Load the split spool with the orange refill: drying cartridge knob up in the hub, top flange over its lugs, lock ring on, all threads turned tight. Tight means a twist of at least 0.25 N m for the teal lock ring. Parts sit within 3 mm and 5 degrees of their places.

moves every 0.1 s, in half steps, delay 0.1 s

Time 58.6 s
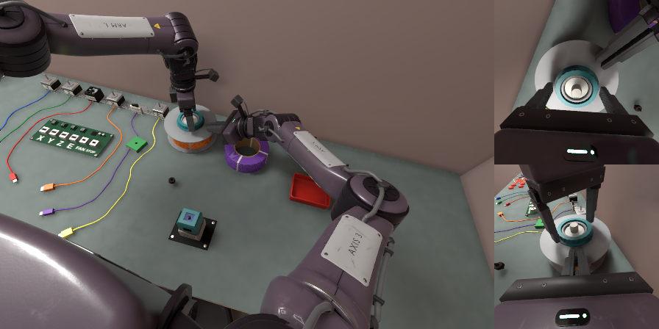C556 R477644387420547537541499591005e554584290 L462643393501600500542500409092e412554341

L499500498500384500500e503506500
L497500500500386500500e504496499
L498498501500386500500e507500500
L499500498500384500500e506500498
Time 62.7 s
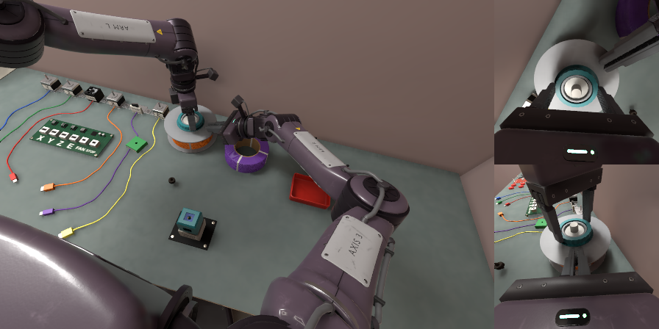C556 R478644386420547537541499591005e554584290 L462643393500600500510500400081e414547340

L497500502499612498500
L497500502499588498500
L497500502498562501511
L496500501498536501500
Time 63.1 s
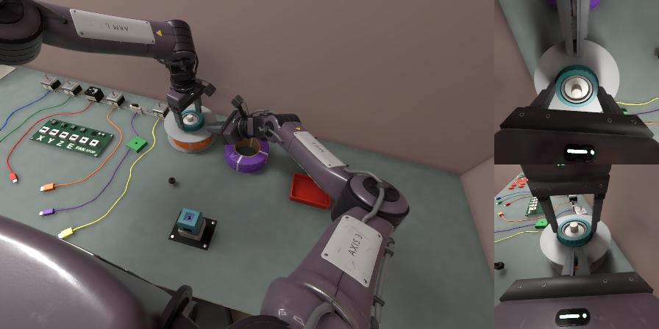C556 R478644386420547537541499591005e554584290 L462643393501600500440500420081e415545339

L497500500500514500500
hold
L497500500498502501500
hold
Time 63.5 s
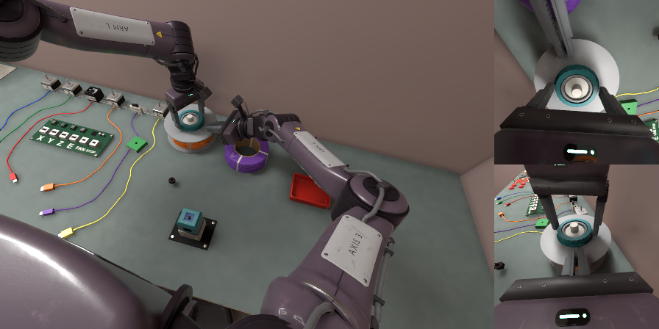C556 R477644386420547537541499591005e554584290 L462643393501600500432500427092e416544339

hold
hold
hold
L498502501500460500500
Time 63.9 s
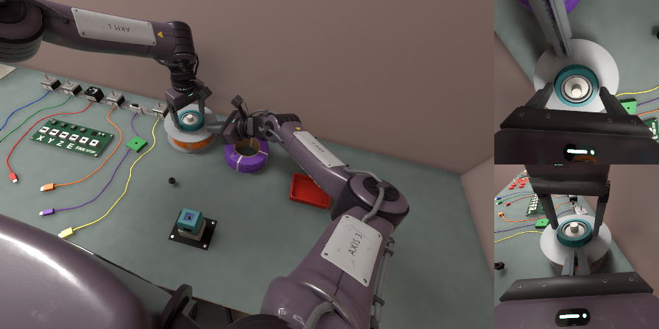C556 R477644386420547537541499591005e554584290 L462643393500600499431499427092e416544339

L500502500500418500500e490536510
L497500500500396500500
L496500501500388500500
L498500501500386500500
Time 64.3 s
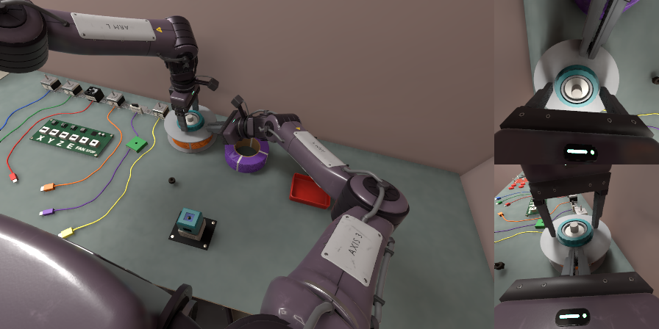C556 R477644386420547537541499591005e554584290 L462643393501600500498500400092e413551340

L499502498500384500500
L499502498500384500500
L499500498500384500500e503516500
L497500500500384500500e506504498
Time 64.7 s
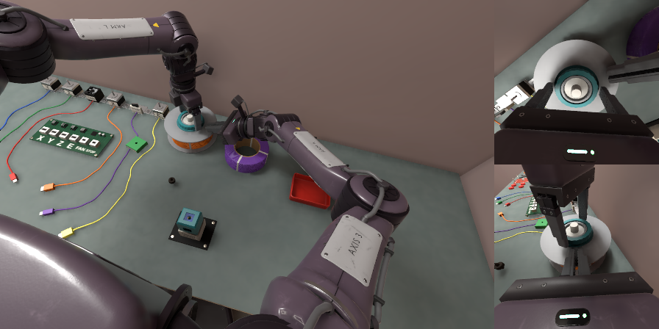C556 R478644386420547537541499591005e554584290 L462643393501600500577500436092e412555341

Re490508507 L498500501500386500500e510498498
L499502498500386500500e508502497
L499500498500384500500e506504498
R501530492 L498498501500384500500e509500499
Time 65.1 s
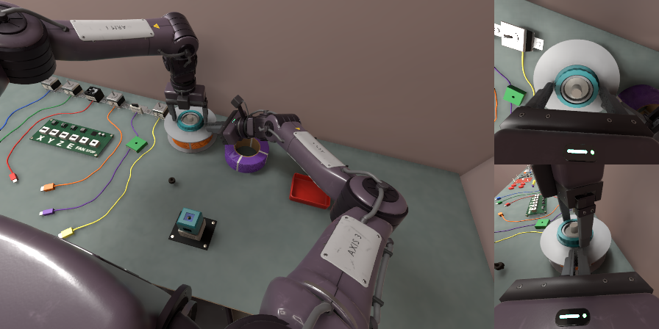C556 R478644386420547537541499591005e554584290 L462643393500600501598500519092e412555341

L497502500500384500500e510502498
L499502498500384500500e510504498
L499500498500384500500e514500495
L499500498499384498500e509496499
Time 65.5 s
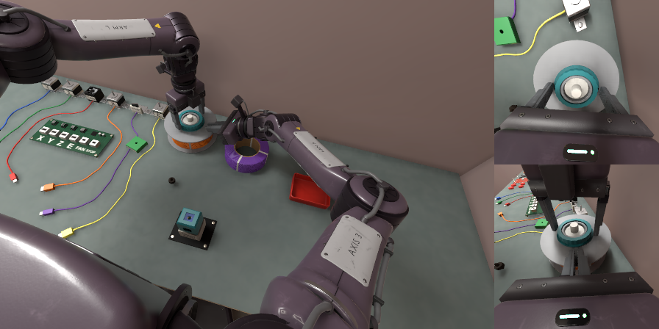C556 R477644386420547537542499591005e554584290 L462644393499600501546500589092e413555341

L499500498499384498500
L497502500500384500500e509508499
L498504497498386501500e510502500
L499498498500398500500e509498496
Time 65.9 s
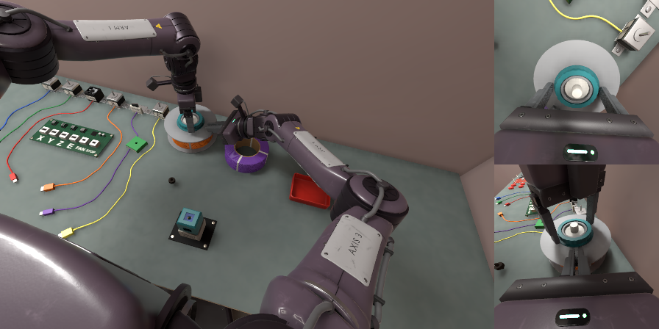C556 R477644386420547537542499591005e554584290 L462644393499600500461500592092e414555341

L497498500500414500468
L499500498500448500500
L497502500500480500500
hold
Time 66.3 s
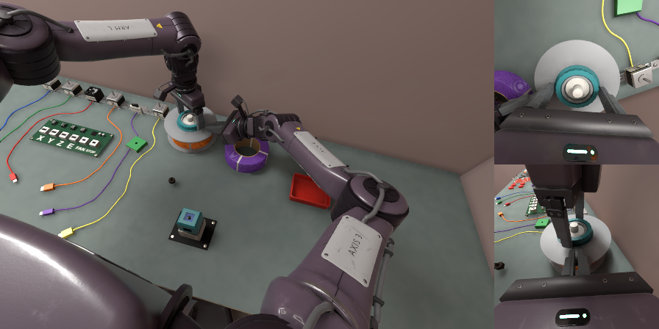C556 R477644387420547537542499591005e554584290 L462644393499600500426499567081e414556341

hold
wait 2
L499500498499546498500
L499502498499594498500e509478496
L499502498499612498500
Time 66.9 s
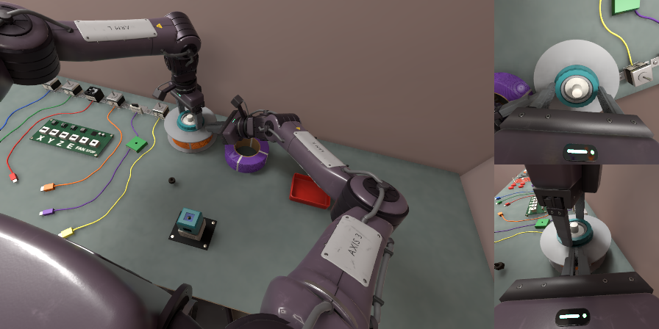C556 R477644386420547537542499591005e554584290 L462644393499600500436499577081e414555341

L499502498500616500500
R500532493 L499502498498616501500
L499502498498616501500e509494496
L499502498500616500500e502500499
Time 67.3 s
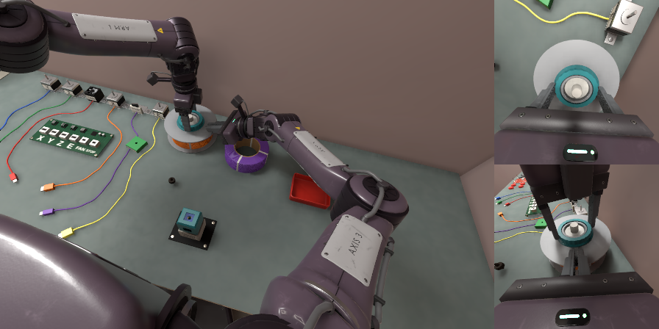C556 R477644387420547537542499591005e554584290 L462644393499600501529499596081e414549340

L499502498500616500500e504504499
L499502498500616500500e504502499
L499502498500616500500e504504499
L499502498500616500500e504502499
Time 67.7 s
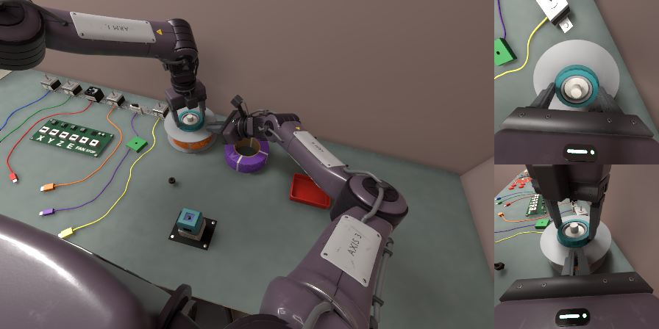C556 R477644387420546537541499591005e554585290 L462644393500600501593499538081e414548340

L499502498500618500500e509504499
L499502498500618500500e509504499
L499502498500616500500e509504499
L499500498500616500500e509504499
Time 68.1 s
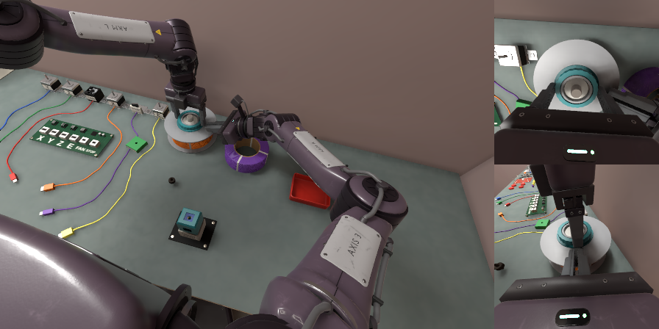C556 R477644387420546537541499591005e554584290 L462644393501600501587499451081e414548340

L499500498500616500500e509504499
L499500498500618500500e509504499
L500500497500616500500e509506499
L500500497500612500500e507512500
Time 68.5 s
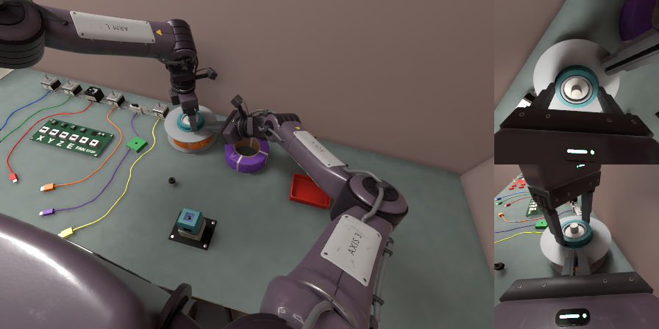C556 R477644387420546537541499591005e554584290 L462644393501600500517499401081e414548340

L500500497500602500500
L500500497500564500500e504502499
L500500497500524500500
hold
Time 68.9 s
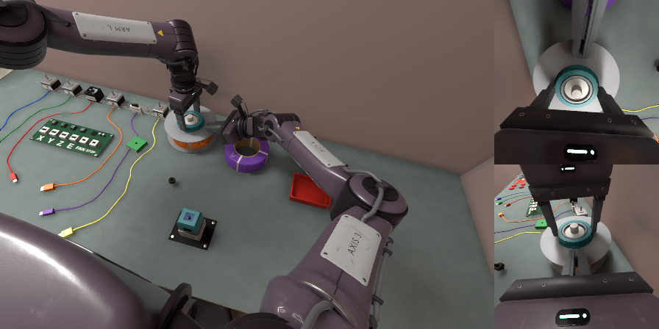C556 R477644387419546537541499591005e554584290 L462644393500600499458499409081e415548340

hold
L500500497500506500500
L500500497500510500500
L500500497500510500500
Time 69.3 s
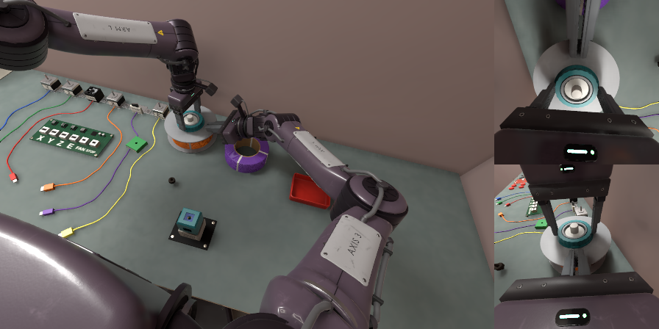C556 R477644387420546537541499591005e554584290 L462644393500600499455499411081e415548340

L500500497500510500500
L500500497500512500500
L500500497500512500500
L500500497500512500500
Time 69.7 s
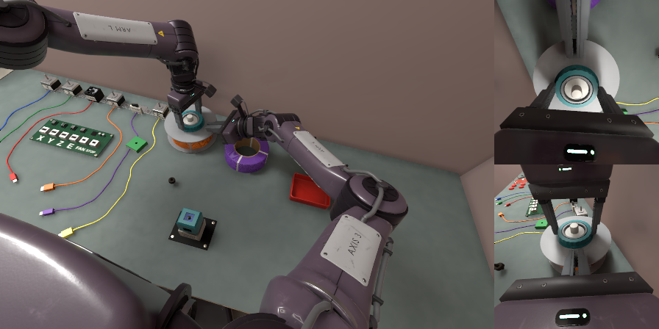C556 R477644387420546537541499591005e554584290 L462644393500600499447499415081e415547339

L500500497500512500500
L500500497499512498500
L500500497499510498500
L500500497500510500500
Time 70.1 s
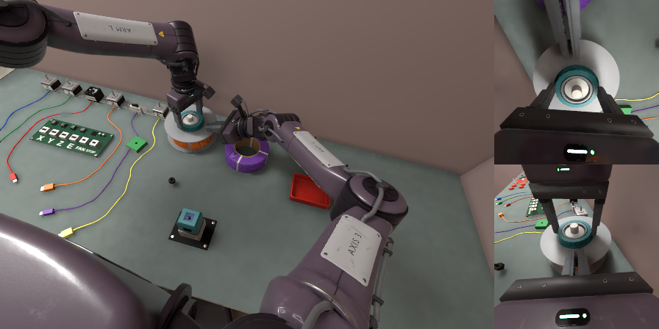C556 R477644387420546537541499591005e554584290 L462644393500600499440499420081e415547339

L500500497500512500500
L500500497499512498500
L500500497499512498500
L500500497500512500500
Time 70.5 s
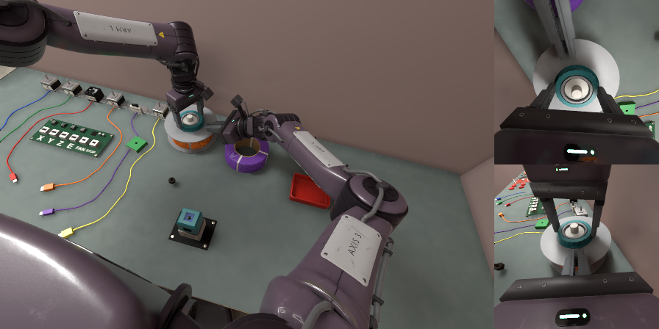C556 R477644387420546537541499591005e554584290 L462644393500600499434499425081e416546339

L500500497500512500500
L499500498500498500500
hold
hold
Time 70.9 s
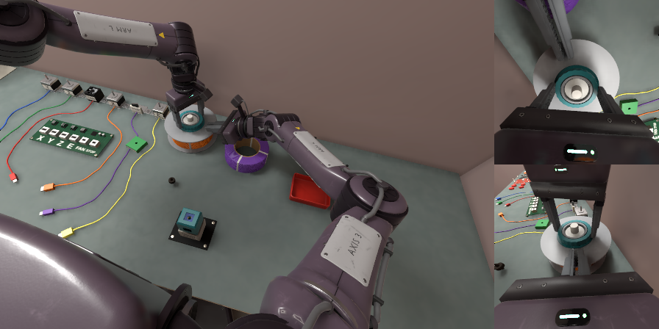C556 R477644387420546537541499591005e554584290 L462644393500600500431499427081e416546339

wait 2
L498500501499500498500
L498500501499504498500
L498500501500508500500
L497500500500510500500
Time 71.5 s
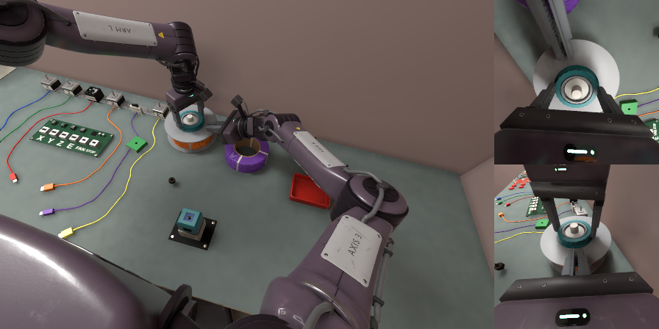C556 R477644387420546537541499591005e554584290 L462644393500600499431500428081e416546339

L497500500500510500500
hold
hold
L499500498500506500511
